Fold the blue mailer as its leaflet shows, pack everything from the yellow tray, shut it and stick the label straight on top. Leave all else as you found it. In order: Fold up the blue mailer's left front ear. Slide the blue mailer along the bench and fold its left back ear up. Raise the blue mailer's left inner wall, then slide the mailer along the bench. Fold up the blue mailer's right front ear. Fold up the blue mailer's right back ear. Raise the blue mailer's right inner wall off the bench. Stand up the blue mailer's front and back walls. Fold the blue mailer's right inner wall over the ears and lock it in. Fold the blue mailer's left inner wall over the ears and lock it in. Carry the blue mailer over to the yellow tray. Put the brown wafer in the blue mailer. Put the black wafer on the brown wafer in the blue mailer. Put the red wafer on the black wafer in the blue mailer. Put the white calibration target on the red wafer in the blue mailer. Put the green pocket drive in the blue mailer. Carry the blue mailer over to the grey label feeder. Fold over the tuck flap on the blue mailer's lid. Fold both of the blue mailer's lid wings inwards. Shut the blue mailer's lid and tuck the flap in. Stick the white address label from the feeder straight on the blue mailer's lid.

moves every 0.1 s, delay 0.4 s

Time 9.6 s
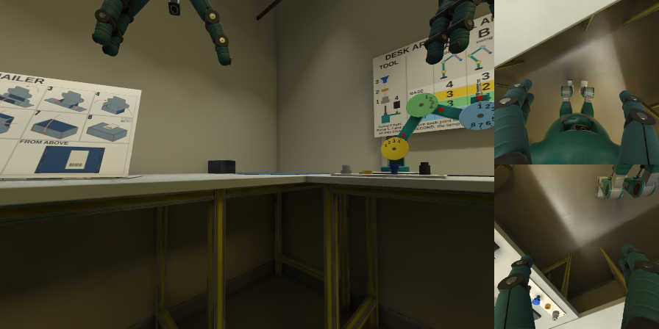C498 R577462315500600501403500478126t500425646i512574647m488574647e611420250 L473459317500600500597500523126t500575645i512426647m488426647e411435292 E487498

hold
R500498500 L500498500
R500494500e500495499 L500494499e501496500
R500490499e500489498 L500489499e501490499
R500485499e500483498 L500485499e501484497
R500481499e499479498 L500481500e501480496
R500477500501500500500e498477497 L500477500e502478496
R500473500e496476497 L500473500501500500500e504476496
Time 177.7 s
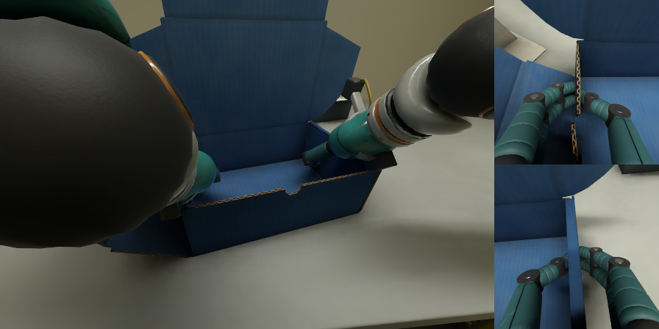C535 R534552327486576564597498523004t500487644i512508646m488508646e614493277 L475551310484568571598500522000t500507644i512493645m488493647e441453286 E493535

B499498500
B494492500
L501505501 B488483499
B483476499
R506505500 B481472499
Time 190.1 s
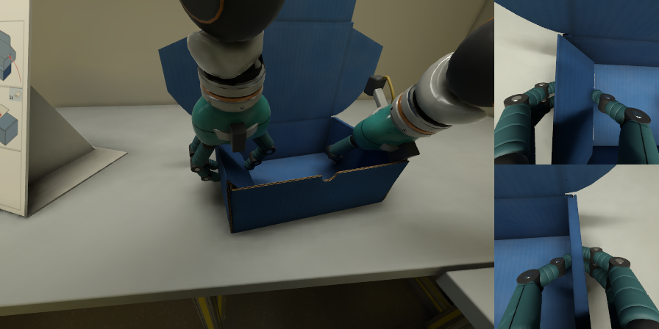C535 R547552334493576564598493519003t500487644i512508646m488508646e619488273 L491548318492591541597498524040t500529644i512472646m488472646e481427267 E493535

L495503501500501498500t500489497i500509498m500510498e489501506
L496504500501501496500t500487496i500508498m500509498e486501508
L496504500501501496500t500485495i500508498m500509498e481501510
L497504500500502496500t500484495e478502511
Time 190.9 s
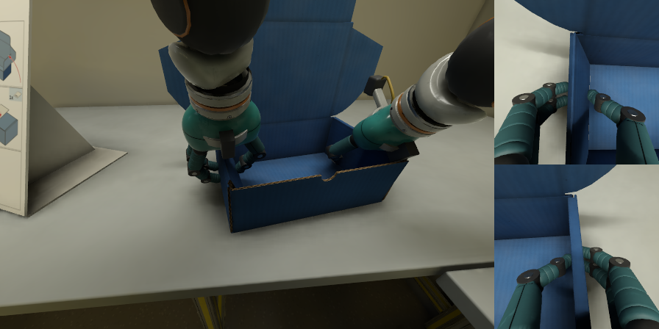C535 R547552334493577564598493519003t500488644i512508646m488508646e619488273 L489550318494590543597496522023t500523644i512483644m488483645e473428272 E493535

Li500511497m500512497
Lt500481492i500512496m500513496
Lt500480491i500513496m500514495
hold
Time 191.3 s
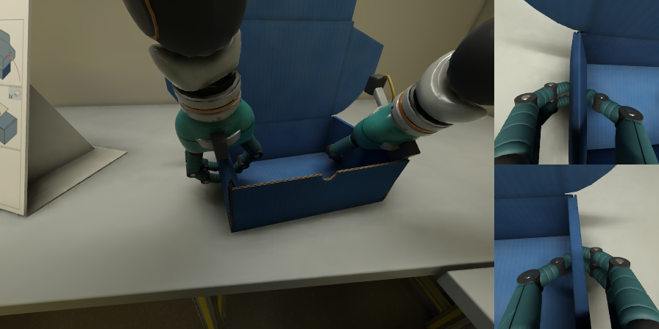C535 R547552333493577564598493519003t500488644i512508646m488508646e620488273 L489550317499590545598491520019t500521644i512484645m488484645e466429275 E493535

L501501501t500479490i500513496m500515495
hold
hold
hold
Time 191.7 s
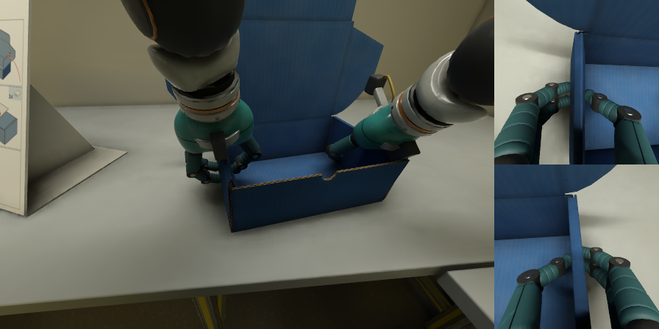C535 R547552334493576564598493519003t500488644i512508646m488508646e620488273 L488550317498590544598492520016t500519644i512486644m488486644e466429275 E493535

L502501501502498504500e505504500
L503500501504497509500t500483493i500510497m500511497e513506498
L503499501507498508500t500486494i500508498m500509498e507508501
L502499500511499505500t500488495i500508498m500509498e499510505
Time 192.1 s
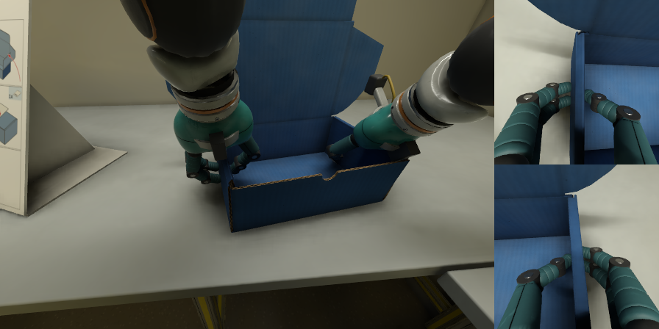C535 R547552333493576564598493519003t500488644i512508646m488508646e620488273 L488550317498590544598492521014t500517644i512486644m488486644e466429275 E493535

L501500500514500503500t500489495i500508497m500509497e497514508
L501502500513500502500t500490496m500508498e499517508
L501504500508500501500t500491496i500507497
L501504501m500507498
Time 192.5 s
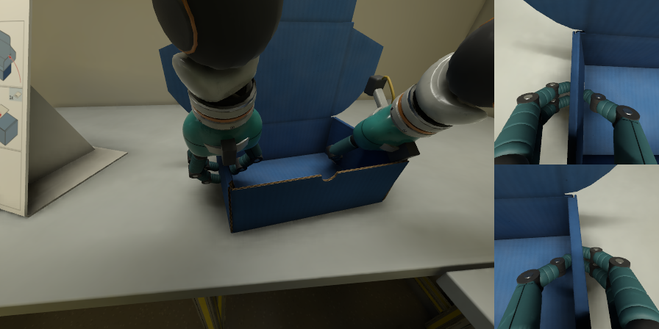C535 R547552333493576564598493519003t500487644i512508646m488508646e619488273 L488550317488586549597500523013t500517644i512486646m488486645e469431274 E493535

L501504501t500492497
L501504501500500500500
hold
hold
